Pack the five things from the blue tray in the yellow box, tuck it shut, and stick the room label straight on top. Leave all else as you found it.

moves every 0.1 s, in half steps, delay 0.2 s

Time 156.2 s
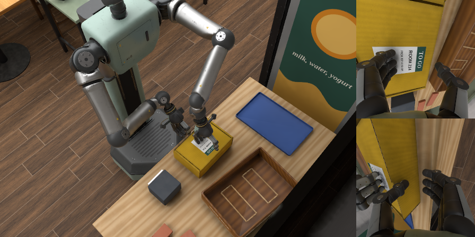C559 R490899467548575453447567552029t500476645i523523646m500523646r477522646e416830430 L517884445522595479568470433084t500552645i523450646m500450646r477450646e534776513

L490484508i500497500m500497500
L512482482i500501500m500500501r500501500
L532486456m500501500r500502500
L544490438i500502500m500502500
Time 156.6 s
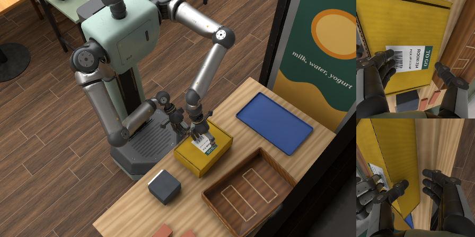C559 R490899467548575453447567552030t500475645i523523646m500523646r477522646e416830430 L514882448522595479568470433087t500552645i523447646m500448647r477447646e534774514

L550494432
L543498442
L532504456
L514512478i500501500
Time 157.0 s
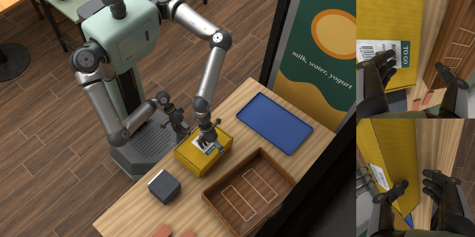C559 R490899467548575453447567552030t500475645i523523646m500523646r477522646e416830430 L524881434522595479568470433085t500552645i523449646m500449647r477449646e531774510

L500516500
L486512517
L476506525
L471504529
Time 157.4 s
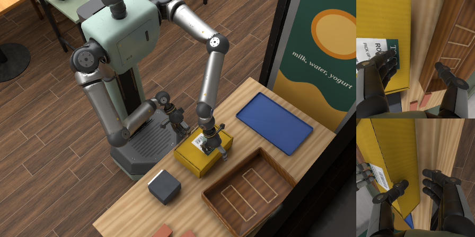C559 R490899467548574453447567552030t500475645i523523646m500523646r477522646e416830430 L526883430522595479568470433084t500552645i523449646m500450647r477449646e528777507

L469504532m500498500
Rt500499500 L469504532i500498500m500497500e507494504
L469504532
L468504534m500496500r500498501
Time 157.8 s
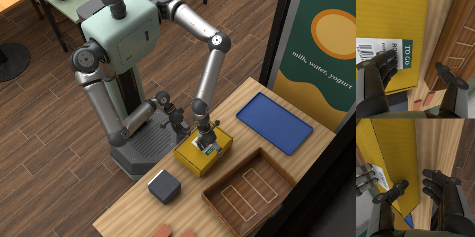C559 R490899467548574453447567552030t500475645i523523646m500523646r477522646e416830430 L520884436522595479568470433083t500553645i523451646m500452647r477451646e530777509

L469504532
L469504532m500495500
L472502532r500497500
L479492524i500498501r500496500
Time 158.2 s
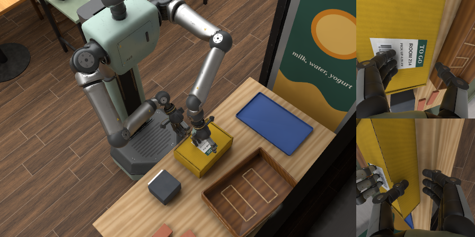C559 R490899467548575453447567552030t500475645i523523646m500523646r477522646e417831429 L514884442522595479568470433084t500553645i523450646m500451647r477452647e531776511

L487482516m500496500r500496500
L494478508i500501500m500499500r500499500
L499482504m500502500
L501488503r500501500
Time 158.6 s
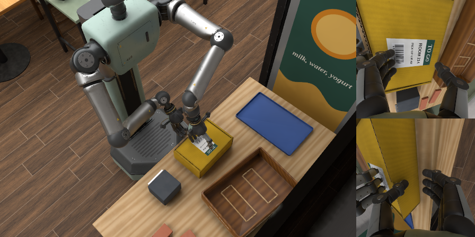C559 R490899467548575453447567552030t500475645i523523646m500523646r477522646e417831429 L510882446522595479568469433088t500552645i523448647m500447647r477448647e532774512

hold
hold
hold
R489492505 L508476513t500505500i500495500m500496500r500496500
R479484503t500497500i500502500m500502500r500503500 L523456527t500508500i500491500m500493500r500493500
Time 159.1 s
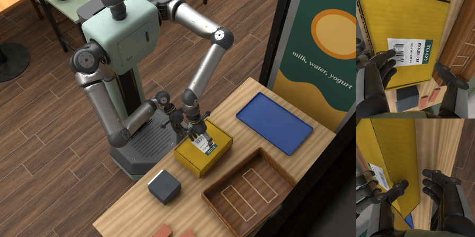C559 R490899467548575453447567552030t500475645i523523646m500523646r477522646e417831429 L510880446522595479568469433086t500552645i523450647m500449647r477449647e533773512

R467466492501500503500t500495500i500505500m500506500r500506500 L542454549t500511500i500489500m500490500r500490500
R458448477504500505500t500492500i500509500m500509500r500509500 L556464568497500501500t500509500i500491500m500491500r500491500
R454434460507500507500t500490500i500511500m500511500r500511500 L563472578
R454428450509500508500t500489500i500511500m500511500r500511500e394502468 L563478583t500503499r500497499e552478595
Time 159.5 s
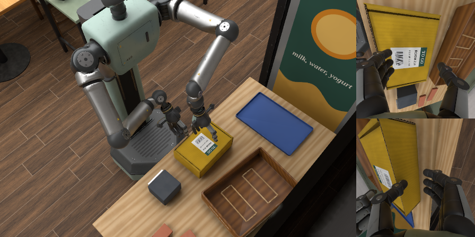C559 R485894466547575454446566553036t500472645i523526646m500526647r477526646e418826426 L517872454522595478568469433101t500560646i523441647m500441647r477441647e538768519

R457434442509500511500e380526492 L561480581497500501500e544480599
R461444433509500511500m500504500e377548519 L564480581e540484606
R463458422509500511500e394560540 L561484579e532492600
R468468421511500512500e427556548 L553484569500500500500t500501500e523494592
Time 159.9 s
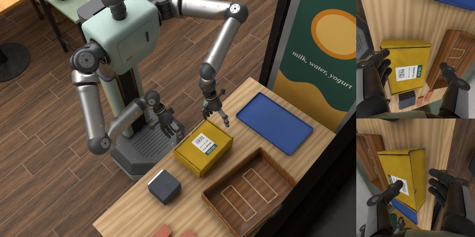C559 R476880454541582460441557557057t500462645i523537646m500537647r477537646e397825419 L531867471522595476568468434108t500563645i523438647m500437647r477437647e550763539

R483478446509500508500e445564564 L537490546e513498564
R492492466504500505500e442572587 L516496520500500500500e506498528
R490496472502502504500e447572602 L504498508500500500500
R487496472501502503500e460564608 L501496506
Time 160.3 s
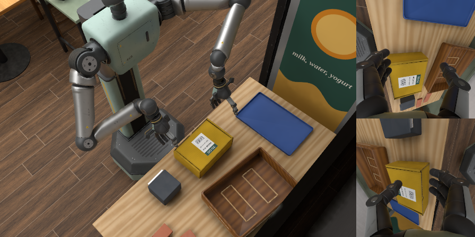C559 R471873441536588468437548561059t500461645i523538646m500537647r477538646e379838430 L541865484521595475568468434109t500564645i523438647m500437647r477437646e555762559

R488496475501502503500e477554603 L502496508
R488496478502500504500e495546598 L504498508
R490496479502500504500e509540595 L504498508
R493494478501502503500e520532583 L503498507
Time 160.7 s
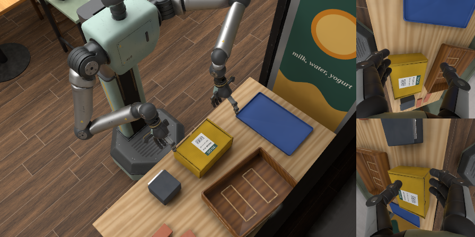C559 R469873435532590469436545562059t500461645i523538646m500537647r477538646e370852452 L542864485521595475568468434109t500565645i523438647m500437647r477437646e555761561

R491494474502502504500e534528583 L501498506
R486490460506500506500e572528605 L501498503
R481488449507500507500e611520612
R479488448509500508500e625506583
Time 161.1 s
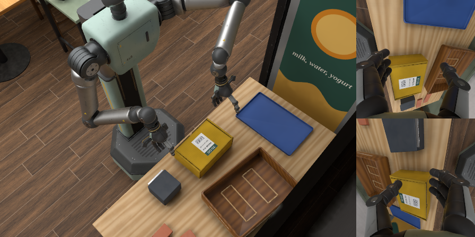C559 R467872429529591472434540564059t500461645i523538646m500537647r477538646e374860472 L543864486521595475568468434109t500565645i523438647m500437647r477437646e555761563

R483490457506500509500e607494542
R488492468503500507500e573490513
R492494483e536494500
Re511498495
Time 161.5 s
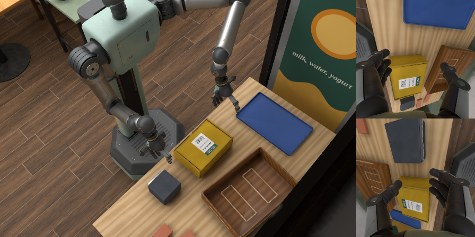C559 R463870420524595478432533566059t500461645i523538646m500537647r477538646e398862491 L543865486521595475568468434109t500565645i523438647m500437647r477437646e555761563

hold
R498496499500500500500
hold
hold
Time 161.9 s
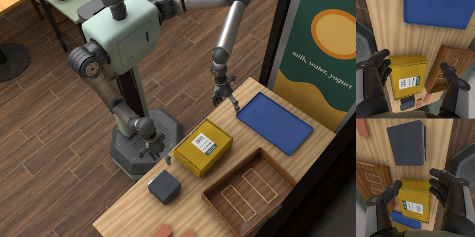C559 R462869418523595478432532566059t500461645i523538646m500537647r477538646e403861492 L543864486521595475568468434109t500565645i523438647m500437647r477437646e555761563

R499500502
hold
hold
R497498501
